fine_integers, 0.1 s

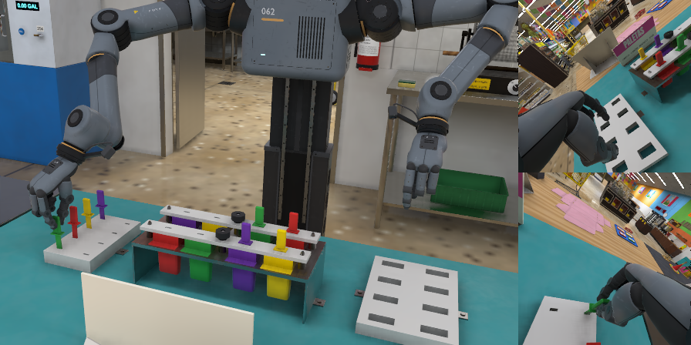R 620 -409 98, 0 1 -100, 88 -48 -1, 0, tips 16 37 124, 24 55 125, 6 44 74, -13 40 66. L 462 337 197, 1 0 -100, -100 8 -1, 26, tips 17 -17 123, 26 -76 125, 6 -43 74, -13 -40 67. Base. Camera 1538 260 622, -91 -22 -35, -25 97 4
62028,-40936,9811,-26925,-15954,-85,0,1598,3670,12352,2420,5509,12501,560,4397,7362,-1311,4009,6576,46244,33712,19683,-21258,23039,-23,2647,1728,-1667,12317,2618,-7589,12460,560,-4339,7445,-1311,-4027,6652,0,0,0

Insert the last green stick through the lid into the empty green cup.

62039,-40934,9808,-26925,-15954,-83,14,1817,4739,12048,2323,4476,12121,560,4396,7064,-1310,4006,6335,46251,33726,19676,-21259,23039,-22,2708,1739,-1715,12323,2563,-7611,12460,560,-4356,7392,-1313,-4026,6663,2,-2,2
